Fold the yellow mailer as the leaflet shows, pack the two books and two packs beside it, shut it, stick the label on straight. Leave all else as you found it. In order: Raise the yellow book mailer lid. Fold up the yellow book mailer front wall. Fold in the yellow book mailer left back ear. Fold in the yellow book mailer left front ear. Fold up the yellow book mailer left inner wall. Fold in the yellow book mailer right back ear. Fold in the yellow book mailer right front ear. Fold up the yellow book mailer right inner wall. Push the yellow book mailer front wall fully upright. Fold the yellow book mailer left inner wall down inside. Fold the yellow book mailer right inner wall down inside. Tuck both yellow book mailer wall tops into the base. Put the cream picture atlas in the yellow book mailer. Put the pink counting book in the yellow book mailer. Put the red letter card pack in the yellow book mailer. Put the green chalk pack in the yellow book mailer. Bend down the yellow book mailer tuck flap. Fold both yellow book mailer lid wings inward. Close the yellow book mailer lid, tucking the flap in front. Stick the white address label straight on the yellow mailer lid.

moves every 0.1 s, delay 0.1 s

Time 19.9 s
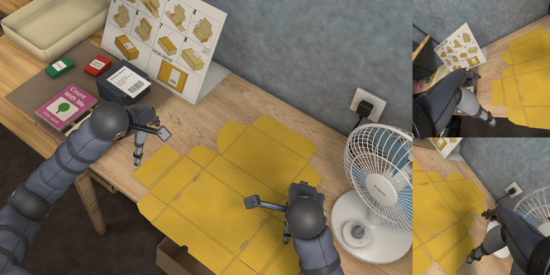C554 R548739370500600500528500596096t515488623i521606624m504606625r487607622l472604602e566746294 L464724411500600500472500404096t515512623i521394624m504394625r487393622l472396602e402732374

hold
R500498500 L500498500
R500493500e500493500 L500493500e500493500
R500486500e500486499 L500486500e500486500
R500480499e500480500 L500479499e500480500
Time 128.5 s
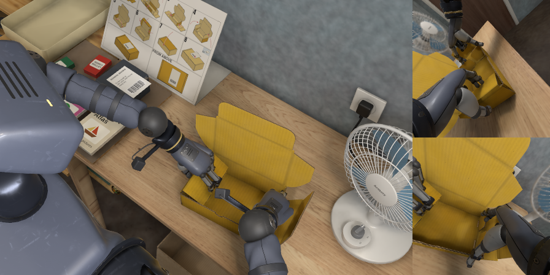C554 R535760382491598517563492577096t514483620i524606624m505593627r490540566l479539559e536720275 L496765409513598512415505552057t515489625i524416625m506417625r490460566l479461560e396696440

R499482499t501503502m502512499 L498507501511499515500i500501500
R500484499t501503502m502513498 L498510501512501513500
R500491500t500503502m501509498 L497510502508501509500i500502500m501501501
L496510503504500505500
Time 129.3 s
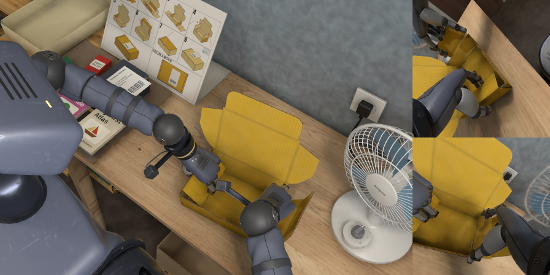C554 R534753381490598516564494577096t515488623i524606624m506606625r490540566l479539559e538718276 L496766409496596528416481550056t515489625i524417625m506418624r490460566l479461560e408695439

hold
hold
L494511504
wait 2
R506503509493500500500
R511504516487500500500
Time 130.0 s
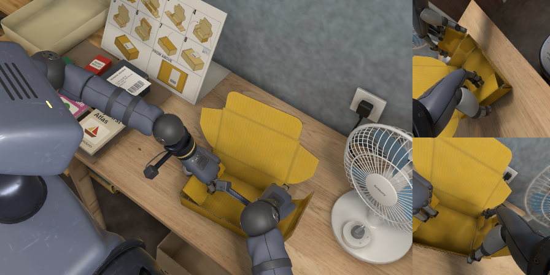C554 R535753381490598514564495577096t515488623i524606624m506606625r490540566l479539559e539718276 L496766409496596529415481550056t515489625i524417625m506418625r490460566l479461560e408695439

R511505518486500500500 Lm501500501
R509506514487500500500 Li500502501
R505507508491500500500
R502509503496500501500 L495510503
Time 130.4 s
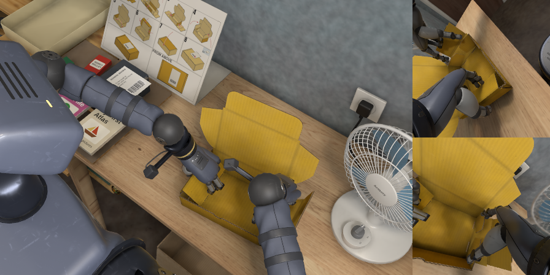C554 R539755387490599495564510576096t515488623i524606624m506606625r490540566l479539559e541719290 L496766409496596528415482550056t515489625i524417626m506418625r490460566l479461560e408695439

R499508499498500502500 L498506502
R497507496498500502500 L501502501
R496509494497500502500 L501502501i501502500
R495511494496500503500 L501503501
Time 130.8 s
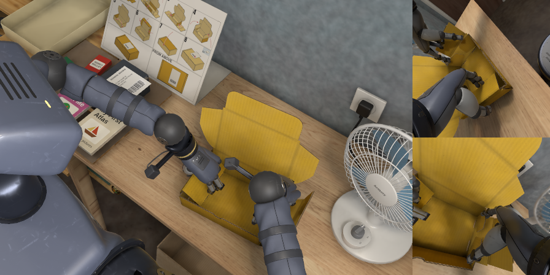C554 R539756386489599493564512576096t515488623i524606624m506609624r490540566l479539559e541719292 L496765409494596529416480550056t515489625i524418626m507418626r490460566l479461560e409695439

R495513493m500496502 L500503501500500501500i500501499m499500499
R495515492495500504500m500493503 Li500500499
R496515493m500491504 L500503501
Rm499489504
